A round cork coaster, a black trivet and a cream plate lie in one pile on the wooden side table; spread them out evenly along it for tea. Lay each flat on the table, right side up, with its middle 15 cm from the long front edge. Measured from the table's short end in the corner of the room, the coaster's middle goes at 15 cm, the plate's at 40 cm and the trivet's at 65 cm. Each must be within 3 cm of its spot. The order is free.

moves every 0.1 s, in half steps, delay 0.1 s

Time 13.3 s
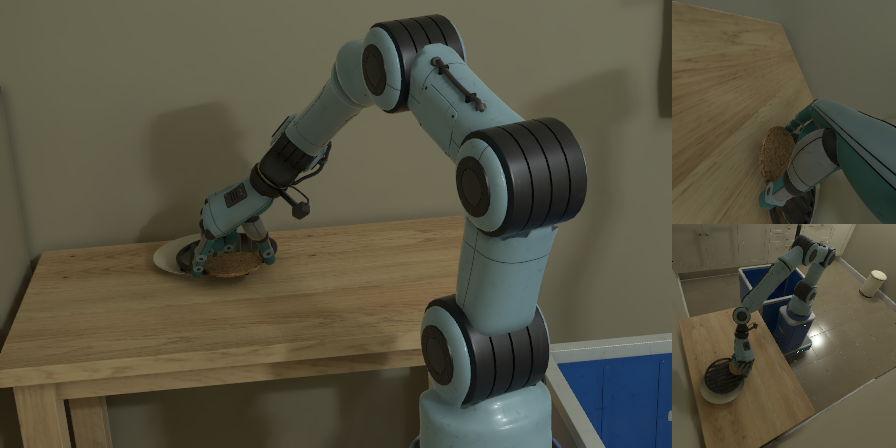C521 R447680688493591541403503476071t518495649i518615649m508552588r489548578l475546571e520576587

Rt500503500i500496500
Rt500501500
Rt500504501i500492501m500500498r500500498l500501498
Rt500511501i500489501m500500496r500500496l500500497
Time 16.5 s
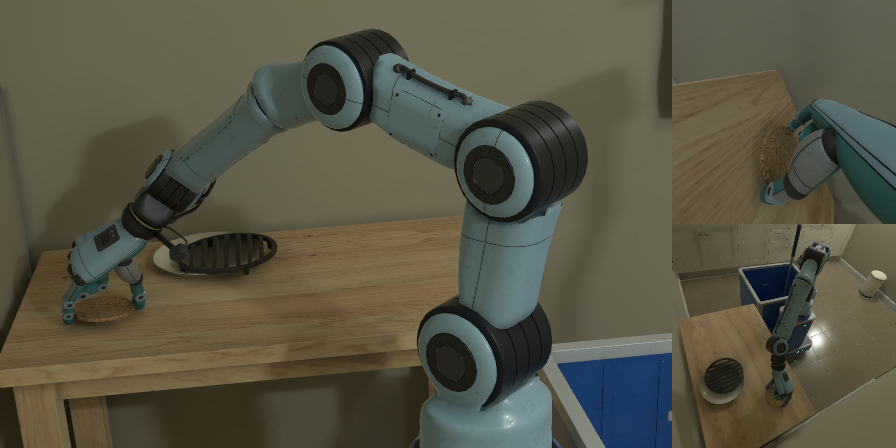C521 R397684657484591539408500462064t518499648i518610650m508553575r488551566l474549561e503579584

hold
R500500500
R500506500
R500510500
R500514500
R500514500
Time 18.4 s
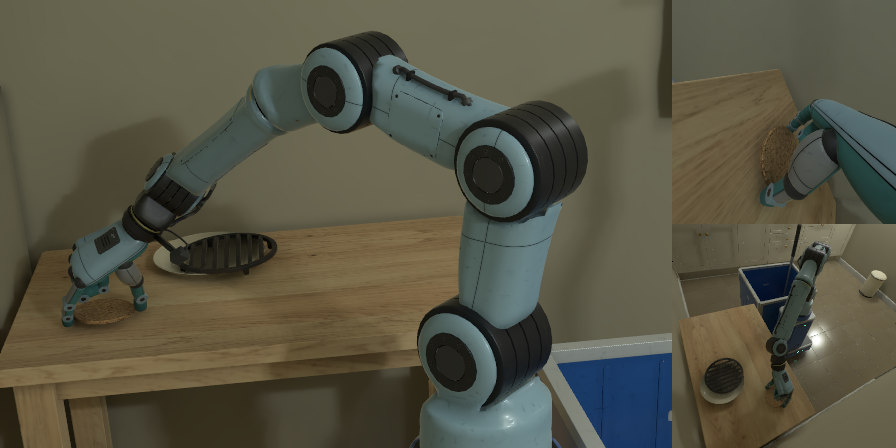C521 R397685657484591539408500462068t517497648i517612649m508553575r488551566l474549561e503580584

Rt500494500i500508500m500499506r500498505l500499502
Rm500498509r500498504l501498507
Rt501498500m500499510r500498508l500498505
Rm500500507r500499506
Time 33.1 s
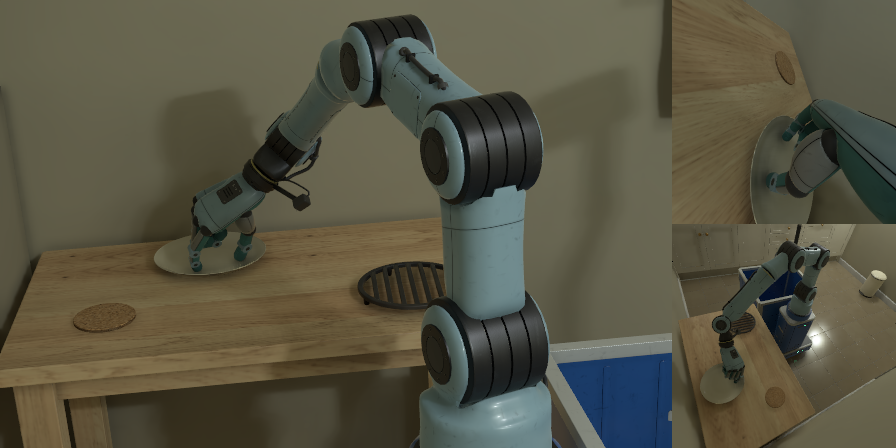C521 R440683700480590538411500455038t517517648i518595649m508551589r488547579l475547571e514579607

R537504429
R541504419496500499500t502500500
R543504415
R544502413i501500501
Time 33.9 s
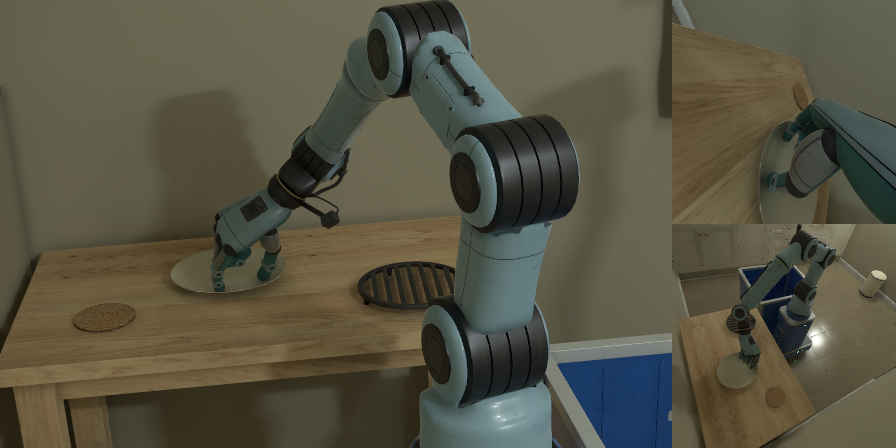C521 R453683676481591537411500455038t517517648i517594650m508551589r488547579l475547571e523571587

R544504413496498496500
R544504413t503499501i501501500
R543504415494500497500
R540504420
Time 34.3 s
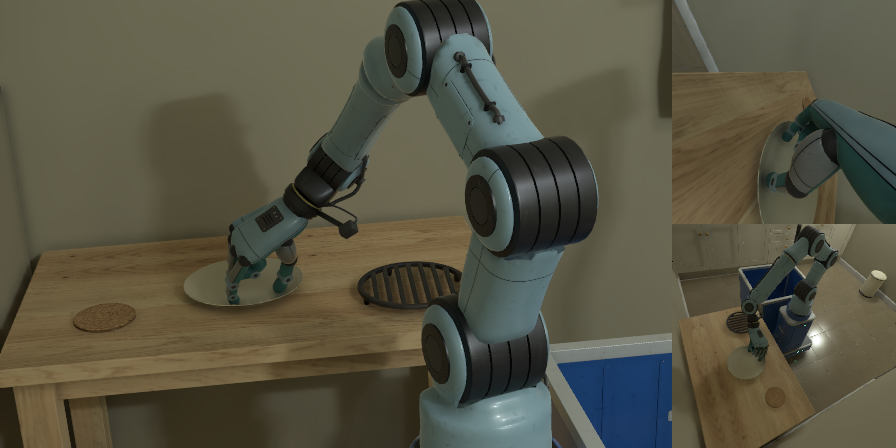C521 R460683663482591536411500454038t518517648i517594650m508551589r488547579l475547571e528568575

R535504430t503499500
R525504451
Rt504499500
Ri502501499
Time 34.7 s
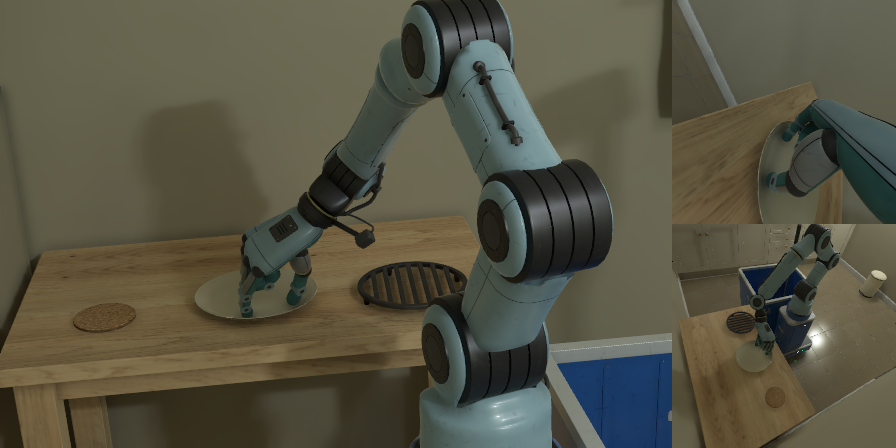C521 R465683651482592535411500455038t517517648i518594650m508551589r488547579l475547571e532566565

Rt504498500
hold
hold
Ri500502500
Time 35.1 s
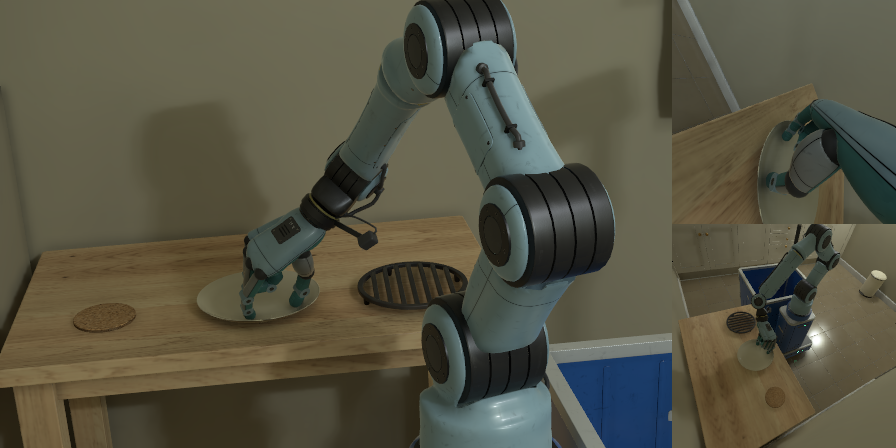C521 R466683650482592535411500454038t517517648i519594648m508551589r488547579l475547571e532566564

R500490500t504496500i500504501
R499466504
R499432504t504494500i500506501
R503400500t500493500i499505500
R509382492t497493500i499507500
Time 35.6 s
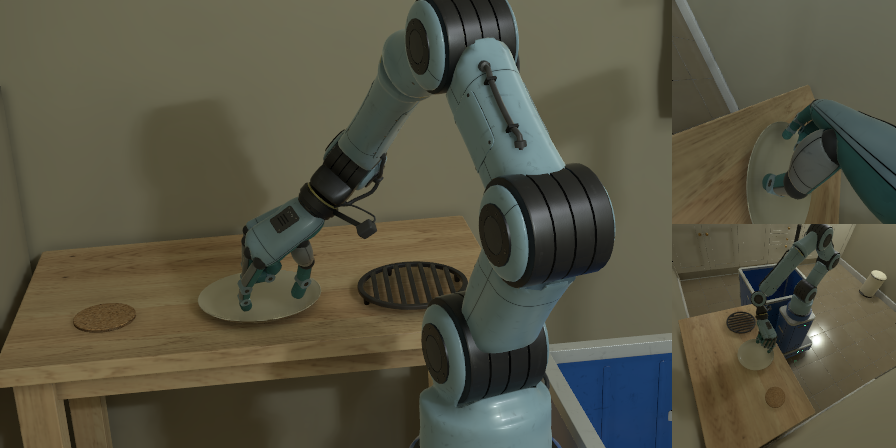C521 R466677650482592534411500455045t522512648i519599649m508551589r488547579l475547571e532565563

R512376486t496491500i499508500
R512384483t498491500i500510500
R510404485t499489500i500511500
R509432489t500491500i500509500
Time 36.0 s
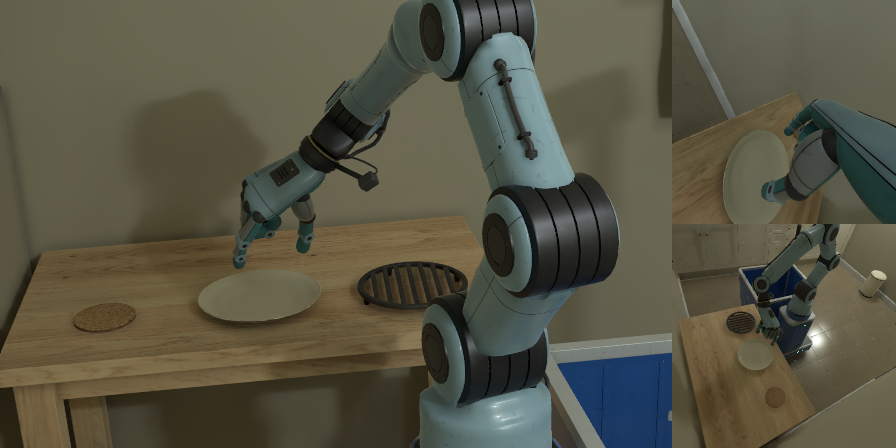C521 R467658648482592535411500455061t518502648i518610650m508551589r488547579l475547571e536559554

R504462493
hold
hold
hold
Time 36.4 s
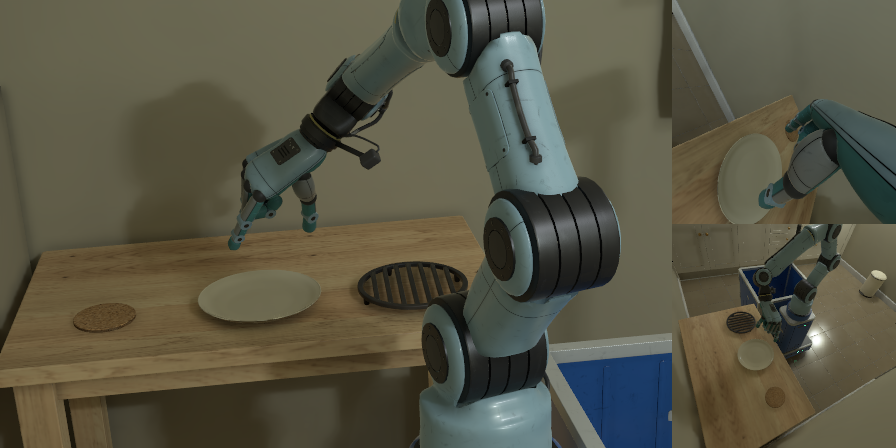C521 R468651647482592534411500455072t518494648i518617649m508551589r488547579l475547571e537557549

hold
hold
hold
hold
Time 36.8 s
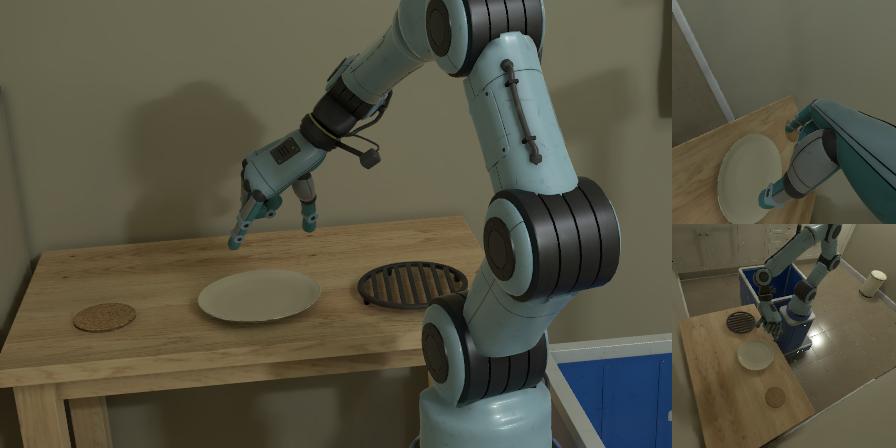C521 R468651647482592534411500455072t518494648i518617650m508551589r488547579l475547571e537557549

hold
hold
hold
hold
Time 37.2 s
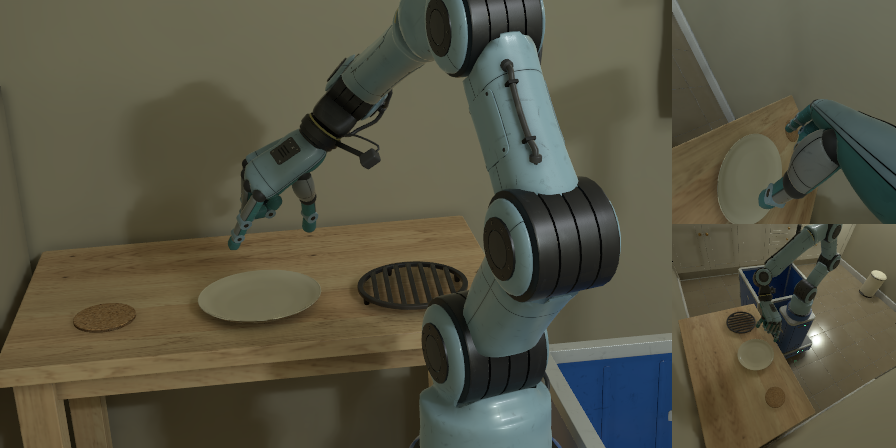C521 R468651647482592534411500455072t518494648i518617650m508551589r488547579l475547571e537557549

done
